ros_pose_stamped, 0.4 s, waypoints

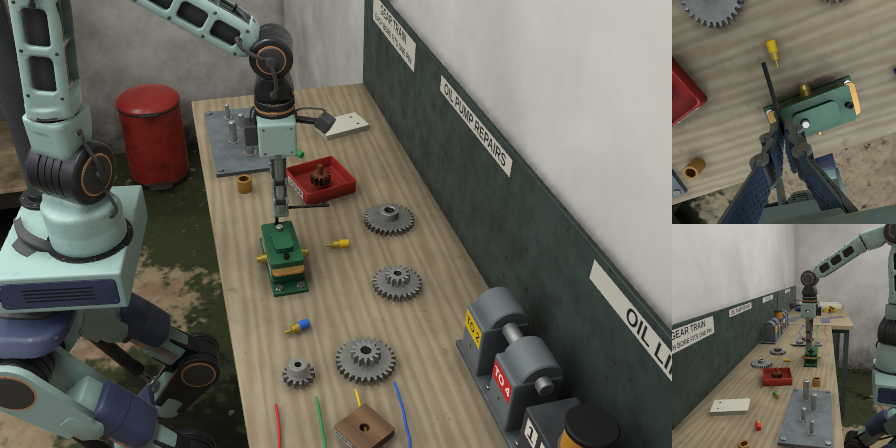R 372 -23 98, 0 0 -100, 5 -100 0, 4. Base. Camera 387 -1051 814, 6 80 -60, 100 -8 0
pose: {position: {x: 0.3719, y: -0.0235, z: 0.0979}, orientation: {x: -1.000, y: -0.025, z: 0.001, w: 0.000}}
gripper: {position: 0.0041}
base: {forward: 0.0000, left: 0.0000, turn_left: 0.000}

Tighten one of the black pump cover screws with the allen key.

pose: {position: {x: 0.3718, y: -0.0255, z: 0.0979}, orientation: {x: -0.999, y: 0.047, z: 0.001, w: 0.000}}
gripper: {position: 0.0010}
base: {forward: 0.0007, left: 0.0009, turn_left: 0.000}
